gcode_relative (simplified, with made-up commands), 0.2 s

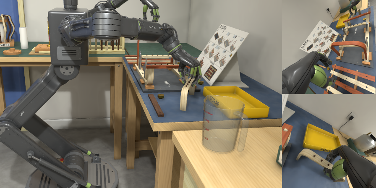R 506 -374 926, 4 -4 -100, 88 -47 6, 19, tips 15 29 124, 24 63 125, 6 63 125, -9 40 61, -21 40 55. L 461 306 1103, 0 0 -100, -71 70 0, 40, tips 15 -19 125, 24 -75 126, 7 -75 125, -10 -40 66, -21 -39 60. Base. Camera 120 -1477 1264, 16 93 -33, 99 -16 4

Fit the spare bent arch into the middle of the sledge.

T1 G91 G1 X-0.4 Y0.5 Z9.7 A0.0 B0.0 C0.0 S4.2
T1 M100 (ring) 0.0 0.2 -1.8
